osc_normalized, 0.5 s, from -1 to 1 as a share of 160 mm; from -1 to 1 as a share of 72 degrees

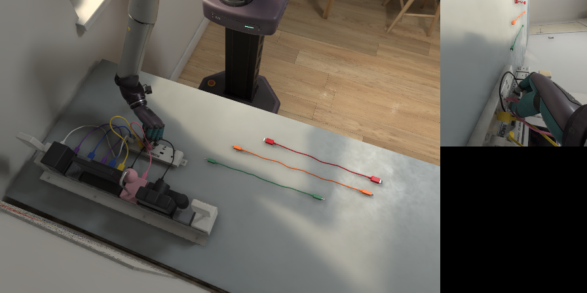R 635 -97 830, 74 7 -67, -1 100 9, 0, tips 14 38 123, 16 59 125, 6 45 63, -10 43 55, -22 42 51. Base. Camera 969 316 1797, -39 -17 -90, -37 93 -1

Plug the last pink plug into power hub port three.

[-0.003, -0.023, -0.056, 0.084, 0.000, 0.001, 1.00, 0.000, 0.000, 0.000, 0.000, 0.000, 0.000, 0.000, 0.000, 0.000, 0.000, 0.000, 0.000, 0.000, 0.000, 0.000, 0.000, 0.000, 0.000]
